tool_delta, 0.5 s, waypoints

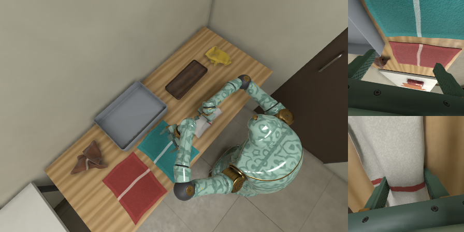R 187 1162 393, 0 100 0, -73 0 68, 62. L -64 984 186, -56 80 -24, 46 6 -88, 110. Base. Camera 1180, -2 94 33, 100 2 0

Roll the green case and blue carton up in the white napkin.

R500500500500501500494 L500500500500500500501
